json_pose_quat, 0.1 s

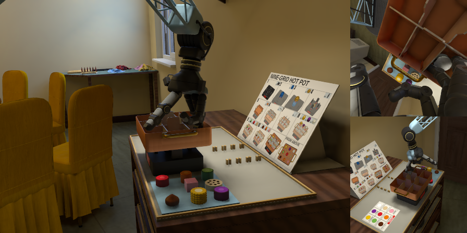R 671 -130 157, -24 -6 -97, 93 26 -25, 151, tips 0 -117 161, 30 110 168, 0 58 179, -30 -25 119. Camera 254 -1009 424, 40 89 -23, 90 -42 -4
{"arm": {"position": [0.671, -0.130, 0.157], "rotation": [0.079, -0.601, -0.790, 0.098], "gripper": 0.151, "thumb": [0.000, -0.117, 0.161], "index": [0.030, 0.110, 0.168], "middle": [0.000, 0.058, 0.179], "ring": [-0.030, -0.025, 0.119]}}

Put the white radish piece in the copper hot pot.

{"arm": {"position": [0.671, -0.131, 0.152], "rotation": [0.077, -0.601, -0.790, 0.097], "gripper": 0.152, "index": [0.030, 0.101, 0.173], "middle": [0.000, 0.070, 0.177], "ring": [-0.030, -0.025, 0.120]}}
